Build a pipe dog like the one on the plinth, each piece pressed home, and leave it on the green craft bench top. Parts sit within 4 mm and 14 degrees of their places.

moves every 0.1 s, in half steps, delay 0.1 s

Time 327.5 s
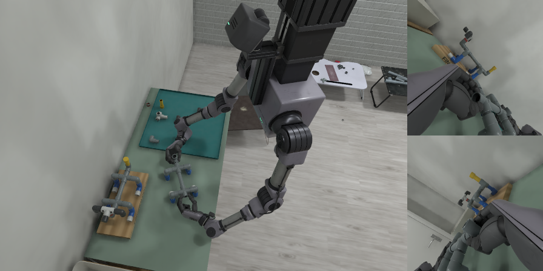C555 R469828440529493404404501471019t516529624i522563625m505563625r488543556l472540551e535776503 L485828387472500596596501528019t515472624i522437625m505438625r488457556l472460551e580777366

Lt505460481i498523491m500519490
Lt506457478i498525489m500521489
Rt504538483i498480493m500482492 Lt505464484i498521492m500517492
Rt501514496i499493498m500494497 Lt501487497i499507498m500506498
R500498502t500499500i500501500m500501500 L500500500t500501500i500499500m500499500
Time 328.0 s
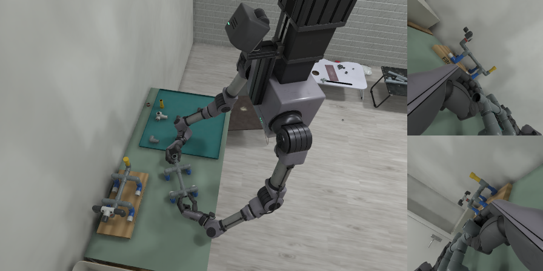C555 R469828440529493404404501471020t516529624i522564626m505563625r488543556l472540551e535776504 L485828387472500596596501528019t515472624i522437626m505438625r488457556l472460550e580777366

R500498500
Ri500501500m500501500 Li500499500m500499500
Rt500500499m500501500 Lt500500499i500499500m500499500
R500500500t500498500i500503500m500503500 Lt500502500i500497500m500497500
R497502508t500494500i501507500m500507500r500499503l500499502 L501500492t500505500i501493500m500493500r500501503l500501503
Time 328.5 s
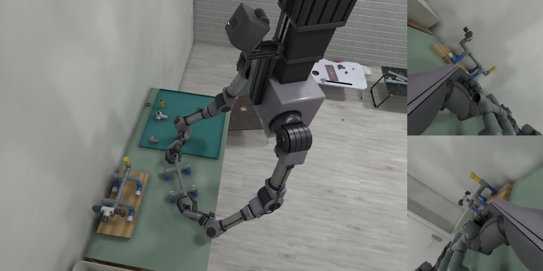C555 R469827440529493405404501471024t515526624i522566626m505565625r488543556l472540551e535776504 L485828387472500596596500528024t514475624i522435626m505436625r488457556l472460550e580777366

R494502521t500492500i501509500m500511500r500499505l501498505 L506500479t501507500i501490499m500489499r500501505l501502505
R486504544t500491500i501510500m500511500r500499505l501498506 L512500455t501508500i501490499m500489500r500501505l501502507
R483506562t500491500i501510500m500511500r500499505l500499505 L517500438t500509500i501491499m500489500r500501505
R482502558t500493500i501508500m500508500r500499505l500500503 L517500442t500508500i501493500m500492500r500501505l500501504
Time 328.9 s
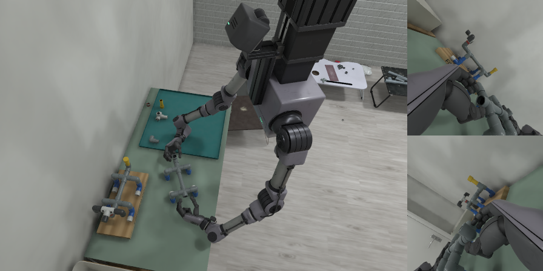C555 R466828449529493404404501471046t515516625i523577626m505578625r488541562l473538557e529774507 L487828378472500596596500528045t515483624i523423625m505423625r488458561l473462557e579776360

R487500540i500504500m500504500r500499504l500500502 L511500459m500495500r500501504
R494502521 L508500479r500501503l500500502
hold
L500500500
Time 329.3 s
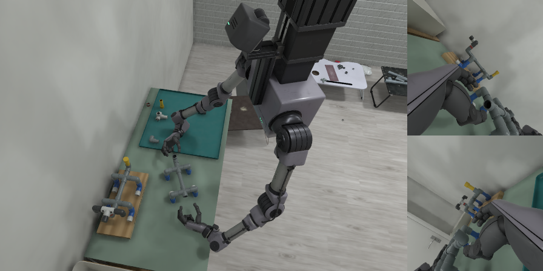C555 R464828454529493405404501471055t515512625i524582626m505582625r489540566l473538559e525772509 L489828372472500596596501528055t515489624i524419625m505418625r489460566l473462559e579774357

hold
Rt500503500i500498500m500498500 Lt500497500i500502500m500501500
R501500496502500500500t500506500i500495500m500495500 L499500506t500494500i500505500m500505500
R504500489 L498500512
R508500479504498499500t500505500i499495500m500495500 L494502521t500495500i500505500m500505500
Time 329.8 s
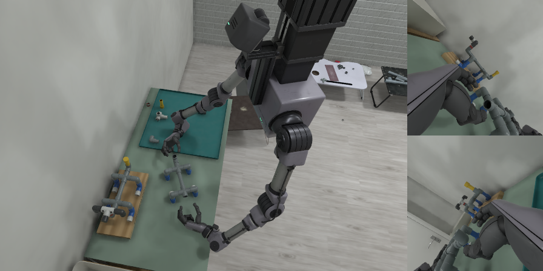C555 R464828453529494404404501471048t515516625i523579626m505579625r489540566l473538559e526773509 L489827373472500596596501528049t515485624i523422625m505421625r489460566l473462560e579775358

R510498469504498499500t500504500i499494500m500495500 L490502531500498500500t500496500i500505500m500505500
R511496461506500499500t500504500i499494500m500495500 L489500539i500505500
R514494456506500499500t500504500i499493500m500495500 L490500543t500497500i500505500m500505500
R513494460506502499500t500504500i499493500m500495500 L491500537t500497500i500505500m500504500
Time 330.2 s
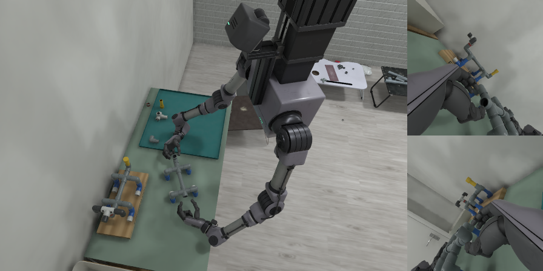C555 R467828446530497405405503470037t515520625i523572626m505573625r489540566l473538559e535776507 L487828380471500596596501529039t515481624i523428625m505426625r489460566l473462560e580776362

R510494465t500504500i499493500m500495500 L490500533t500497500i500505500m500504500
R509496473504500501500t500505500i499493499m500495500 L492500523t500497500i500505500m500504500
R505498483t500505500i499493499m500495500 L496500513t500497500i500505500m500504500
R502500490502500500500t500505500i500498500m500495500 Lt500497500i500505500m500504500
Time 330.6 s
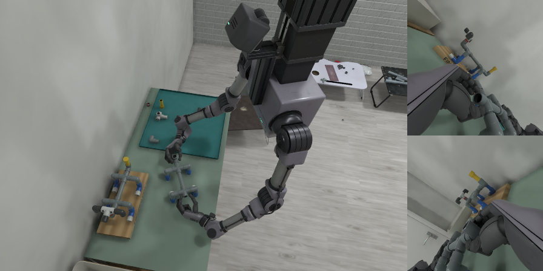C555 R469827440529500404405504471025t515525625i522564626m505567625r489540566l473538559e540778504 L485828386471500596596501529030t515478624i522433625m505431625r489460566l473462560e580777366

Rt499500500i500499500m500495500 Lt500497500i500505500m500504500
Rm500495500 Lt500496500i500499500m500504500
Rt501512497i499493498m500496498 Lt500496500m500504500
Rt503533488i499484494m500488494r500500498l500500498 Lt500501500i500499499m500504500
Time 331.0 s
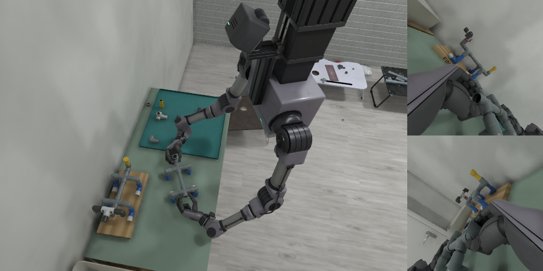C555 R469827439529501404404504471024t515525625i522563626m505563626r489540566l473538559e541778504 L485828387471500596596501529025t515475624i522436626m505436625r489460566l473462560e580777366

Rt505540482i498480492m500484491r500500497 Lm500505500
Rt504538483l500500497 Lt501482495i499510497m500508496r500500499l500500499
Rt505539482i498479491m500483491r500500497 Lt503466488i499517495m500514493r500500497l500500497
Rt505540481i498478491m500482491r500500497l500500498 Lt502472491i499512496m500510494
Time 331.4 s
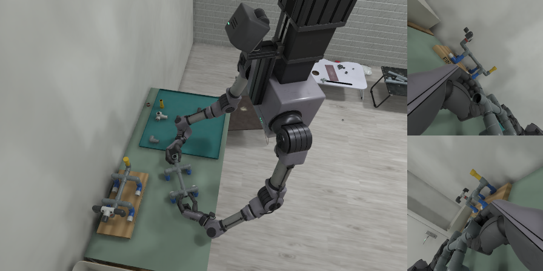C555 R469827439529501404404504471019t515528624i522562625m505563625r489540563l473538557e541778504 L485828387471500596596501529022t515475624i522436625m505439625r489460566l473462559e580777366

Rt506544477i498476489m500480489l500500498 Lt503471490i499513496m500511494r500500497
Rt507547474i498473488m500477488r500500497l500500498 Lt504467487i499516495m500514493r500500497l500500498
Rt507548472i498473487m500477487l500501498 Lt504465485i499518494m500515492l500500498
Rr500501497l500501498 Lt505462484i498520493m500518492r500500497l500500498
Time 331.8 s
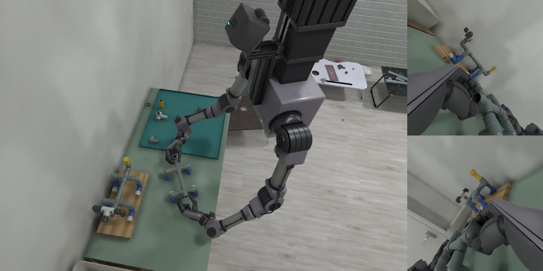C555 R469827439529501404404504471019t515529624i522562625m505563625r489540560l473538555e541778504 L485828387471500596596501529020t515473624i522437625m505439624r489460562l473462556e580777366

Rl500501498 Lt505462483m500518491r500499497l500500498
Lt505460482i498521492m500519491l500499498
R500500502t508547473r500501499l500501498 L500500498t506459481i498522491m500519490r500499498l500499498
R499500504 L501500496t506458480r500499498l500499498
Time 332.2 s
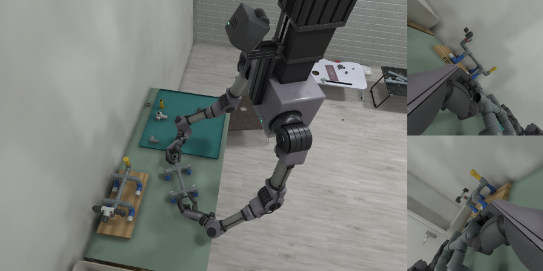C555 R469827439529501404404504471019t515529624i522562625m505563625r488541557l473539552e541778504 L485828387471500596596501529019t515472624i522437625m505439625r488459558l473462553e580777366

R499500508 L501500492t506458479m500520489l500499498
R496500513 L502500488t507454475i498525489m500522488r500499499
R495500515 L502500486t507452473i498526488m500524487r500499499l500499499
Li498527488m500524486
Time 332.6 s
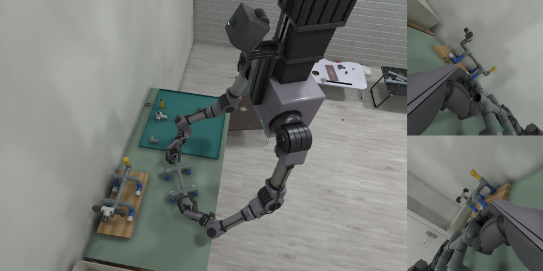C555 R469827439529500404404504471019t515529624i522562625m505563625r488542557l472540551e541778504 L485828386471499596596501529019t514472624i522437625m505439625r488457556l472460551e580777366

L504500487
Lt508452473
hold
R493500515
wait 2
L503502482
R493500517
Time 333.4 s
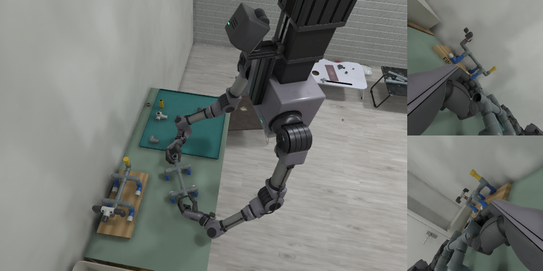C555 R469827439529500404404504471019t515529624i522562625m505563625r488542557l472540551e541778504 L485828386471499596596501529019t514472624i522437625m505439626r488457556l472460551e580777366

R493500519 L506500481
R492500521 L506500479
L503500492500500500500
R500500500
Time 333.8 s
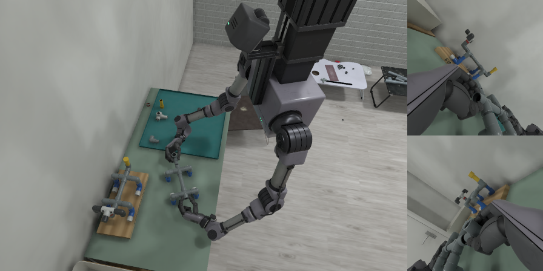C555 R468827442529501404404504471019t515529624i522562625m505563625r488542557l472540551e540777506 L486828384471500596596500529019t514472624i522437625m505439625r488457556l472460551e580777364

hold
hold
R500500502t507545475i498475489m500478488r500501499 Lt507455475i498525489m500522487
R499500506t505539481i498479491m500482491l500501500 Lt505461482i498521492m500519490
R496500513t504533486i499482493m500485493 L500500502t504467486i499518493m500516492
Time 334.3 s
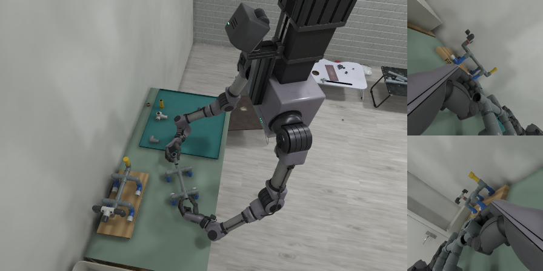C555 R468827442529501404404504471019t515529624i522562625m505563625r488543556l472540551e540777506 L486828383471500596596500529019t514472624i522437625m505439625r488457556l472460551e580777364

R495500517t504530488i499484494m500487494 Lt504470488i499516494m500514493
R496500513t504527490i499485495m500488495 L497500506t503473490i499515495m500513494
R499500508t503525491i499486495m500488495 L496500509t503475491i499514495m500512494
Rt503524492m500489495 L496500511t503477492i499513495
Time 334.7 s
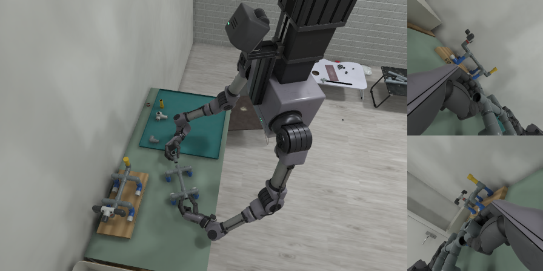C555 R467827445529501404404504471020t514529624i522563626m505564625r488543556l472541551e538777508 L485828384471500596596501529019t514472624i522436625m505438625r488457556l472460551e580777364

R500500502t503523493i499487496 L498500514t503477493i499513496m500511495
Rt503522493m500490496 L498500512t502478493i499512496m500510495
Ri499488496m500491496 L497500508m500510496
Rt503522493 Li499511497
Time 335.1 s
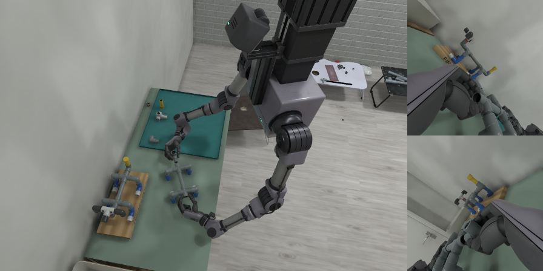C555 R467827446529501404404504471020t514528624i522562626m505563625r488543556l472541551e538777508 L485828387471500596596500529020t515473624i522437625m505439625r488457556l472460551e580777366

Lt502479494m500509496
Rt503521493
hold
Ri499489496
R503498496498500502500
R503498492495498505500
R507500485495498507500
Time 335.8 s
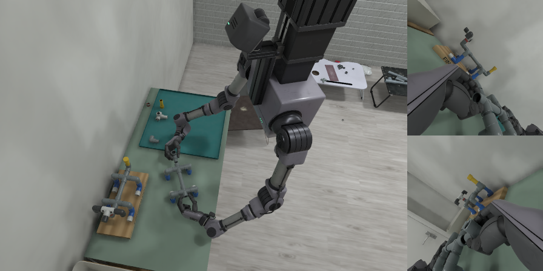C555 R467827445529500404404504471020t514528624i522563625m505563625r488543556l472541551e538777508 L485828387471500596596500529020t514473624i522437626m505439625r488457556l472460551e580777366

R506498481495498507500
R508498479
R506500481498500502500
R505500485
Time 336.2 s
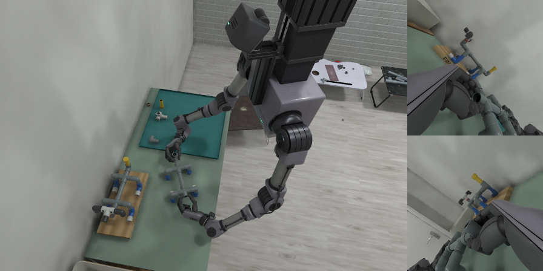C555 R469827441530498405405498470020t514528624i522563625m505563625r488543556l472541551e537777505 L485828387471500596596500529020t514473624i522436626m505438625r488457556l472460551e580777366

R502500488
hold
hold
hold
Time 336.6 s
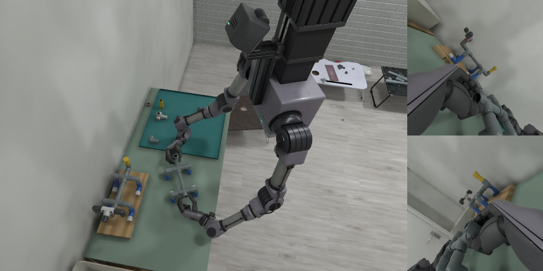C555 R469827439530498405405498470020t514528624i522562625m505563625r488543556l472541551e537777504 L485828387471500596596500529020t514473624i522436626m505438625r488457556l472460551e580777366

R503500496t505533487i499483494m500486494r500500501l500499501 L499500504t504468487i499517494m500515493r500500501
R503500492t507546475i498475489m500479489 L499500508t506454476i498525489m500522488
R504500491t507547474 L498500510t507453475
R504500487i498474489m500478489 L496500511i498527488m500524487
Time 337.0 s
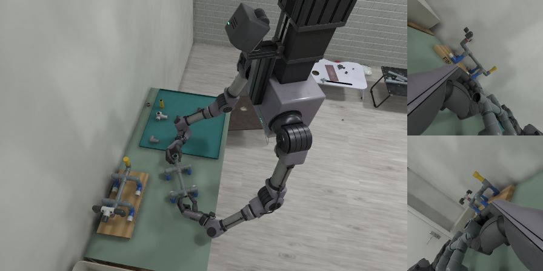C555 R470827439530498405405498470019t514529624i522562625m505563625r488543557l472540552e537777504 L485828387471500596596500529019t514471624i522437625m505439625r488457556l472460551e580777366

Rr500500499l500500499 Lr500500499
Lt507454474
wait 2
R505498485 L495500515
R505498483 L495500517
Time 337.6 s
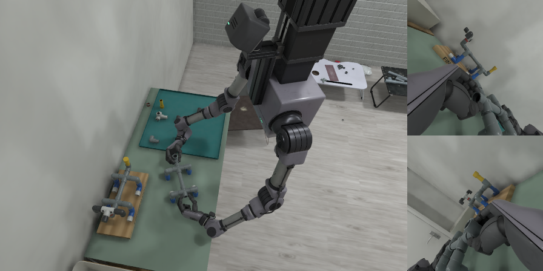C555 R470827439530498405405498470019t514530624i522562625m505564625r488543556l472540551e537777504 L485828387471500596596500529018t514471624i522437625m505439625r488457556l472460551e580777366

R506498477500498498500 L494500523
R507498473 L493500529
R509498471498500498500 L492500531
R512500470498500498500 L492500533
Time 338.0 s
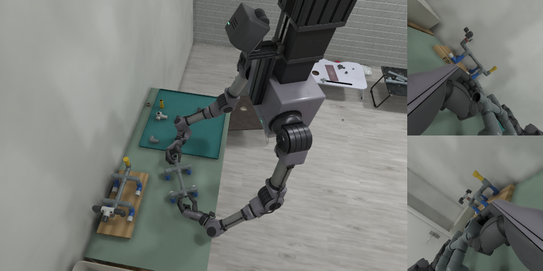C555 R469827439530499405405499470019t514529624i522562625m505564625r488543556l472540551e538777504 L485828387471500596596500529018t514471624i522437625m505439625r488457556l472460551e581777366

hold
hold
R511500474 L493500529
R508500479 L494500523
R506500487 L498500514
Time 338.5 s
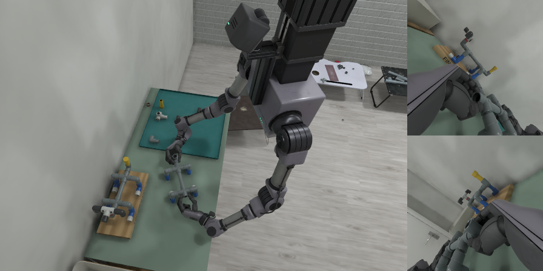C555 R469827439529498404404500471019t513529624i522562625m505564624r488543556l472540551e539777504 L485828387470500596596500530018t514471624i522437625m505439625r488457556l472460551e581777366

R503500496 L499500504
R502500500 L500500500
R499500504 L501500496
hold
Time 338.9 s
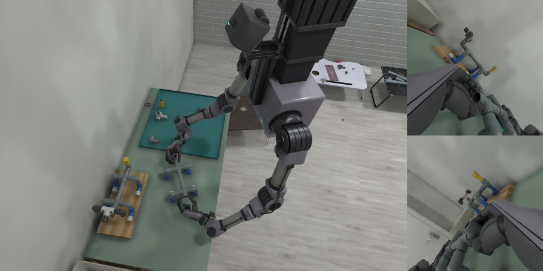C555 R469827439530498405405500470019t513529624i522562626m505564625r488543556l472540551e538777504 L485828387471500596596500529018t514471624i522437625m505439625r488457556l472460551e580777366

hold
Rt506537484i498480492m500482492 Lt505463484i498520493m500519491
R500500500t502513497i499493498m500494498 L500500500t501486496i499507498m500507497
Rt500499500i500501500m500501500 Lt500501500i500499500m500499500
hold
Rt500500499i500501500m500501500 Lm500499500
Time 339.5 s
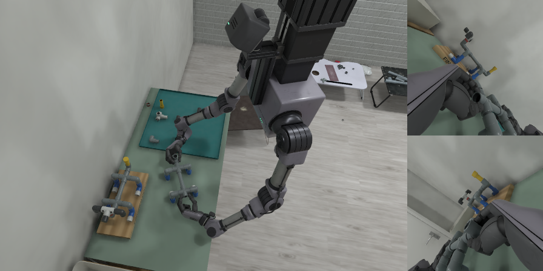C555 R469827439530498405405500470021t513527624i522563626m505564625r488543556l472540551e538777504 L485828387471500596596500529021t514473624i522436626m505438626r488457556l472460551e580777366

Ri500501500m500501500 Lt500500499i500499500m500499500
R499500508t500499500i500503500m500503500 L503500492t500502500i500498500m500497500
R494500521t501495500i501508500m500507500r500499503l500499502 L508500479t500505500i501493500m500493500r500501503l500501502
R486500544t501491500i501510499m500511500r500498506l500499504 L514500456t501507500i501490499m500489499r500501505l500502505
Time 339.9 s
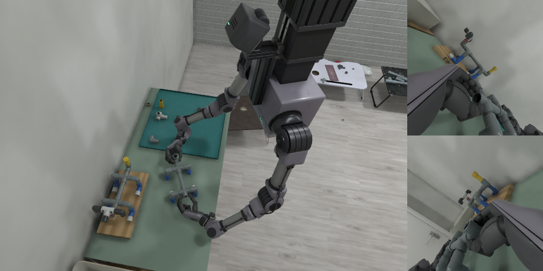C555 R469827440530498405405500470026t513526624i522566626m505567625r488543556l472540551e538777504 L485828386471500596596501529026t514475624i522433626m505435626r488457556l472460551e580777366

R481502562t501491500i501510499m500511500r500498507l500499505 L517500438t501508500i501489499m500489499r500501505l501502506
R482502558t501491500i501510500m500511500r500498506l500499505 L517500442t501509501i501490500m500489500r500501506l500501505
R487500540t501493500i501508500r500499505l500499504 L513500460t500508500i501493500m500492500r500501505l500500504
R494500521l500499504 L506500479t500505500r500501505
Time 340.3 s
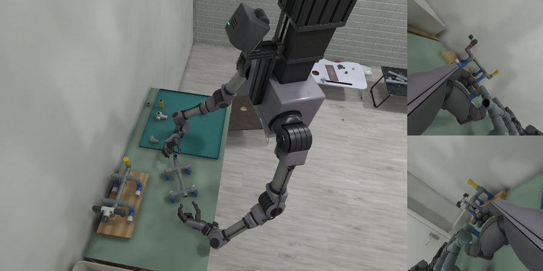C555 R465827451530498405405500470049t515515624i523578625m505581625r489540563l473538556e532775510 L489828374471500596596501529048t515485624i523421625m505422625r489459562l473462557e580775359

Ri500502500m500501500
Rm500499500 L500500500
Rm500499500
hold
hold
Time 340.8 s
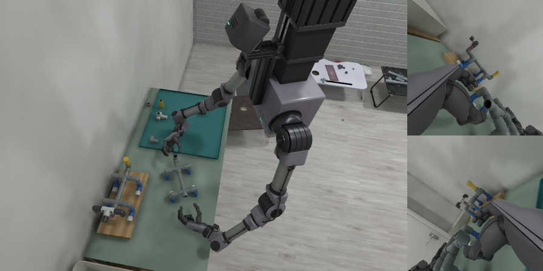C555 R465827453530498405405500470055t515512624i524582625m505582625r489540566l473537560e531774511 L489828372471500596596501529055t515488624i524418625m505418625r489460566l473462559e579774357

L502498502498504502500
R500498500500498498500 L503496505495508503500
R500496500501492494500 L504492509489516504500
R500492500502488488500 L506488511485524505500
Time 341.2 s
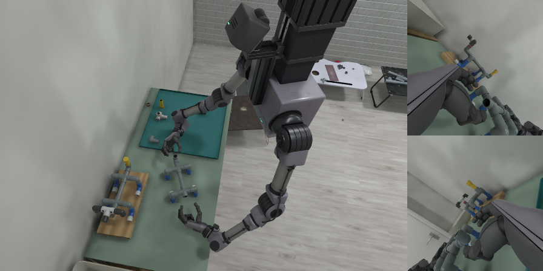C555 R465827453531497405405501469055t515512624i524582625m505582625r489540566l473538560e531774511 L490827373475502597597503525055t515488624i524418625m505418625r489460566l473462559e579774357

R498486502506482479500 L512486512479530506500
R497484504509476471500 L516488511475536506500
R492482509515474464500 L521490506471540505500
R488480512520474457500 L519490497469540505500
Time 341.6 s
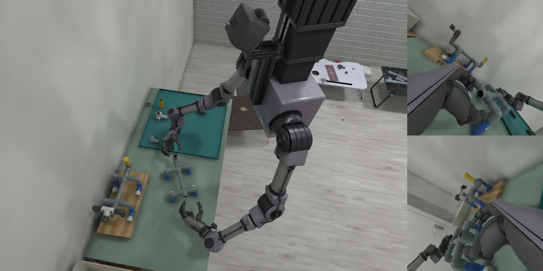C555 R465824454544495411413519456055t515512624i524582625m505582625r489540566l473538560e529773511 L494825376498518598600509500055t515488624i524418625m505418625r489460566l473462559e578774355

R485480516527478454500 L523492488467540502500
R482484521532484455500 L522494482465538500500
R477486526537492454500 L523494474462538497500
R472484532541498454500 L521492465460536495500
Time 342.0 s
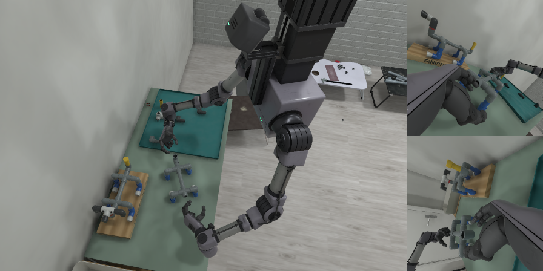C555 R462820458555497417432556453055t515512624i524582625m505582625r489540566l473538560e526772512 L500825373525542587595506469055t515488624i524418625m505418625r489460566l473462559e576772353

R470484533542504457500 L518490456460532495500
R465484536546512459500 L520488447459530493500
R462482540545518463500 L519484440457526490500
R462480544547524466500 L516478436455524490500
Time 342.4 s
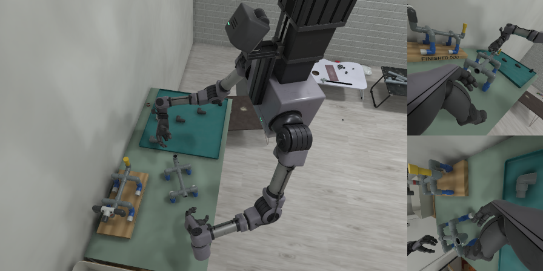C555 R454817467549510414456588485055t515512624i524582625m505582625r489540566l473538560e522770513 L506823359548565558584485448055t515488624i524418625m505418625r489460566l473462559e573770350

R459480546546528470500 L514472433453520490500
R459476547545534474500 L513464427451518487500
R458472551543538477500 L512456423451512487500
R460472554542542481500 L511450425451508487500
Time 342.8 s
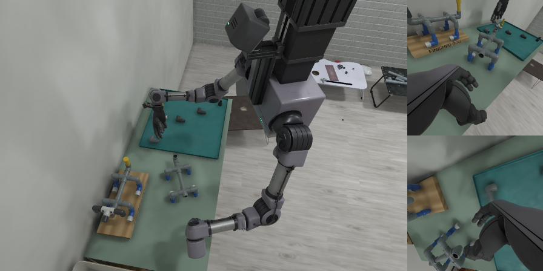C555 R444812478531532410476594525055t515512624i524582625m505582625r489540566l473538560e519768514 L509816342560576526575459448055t515488624i524418625m505418625r489460566l473462559e571769347

R466482553541544485500 L512456443457504492500
R474496554541544487500 L508466467462500497500
R487516559543540487500 L506488499471496505500
R497536562547538488500 L501506531479494515500
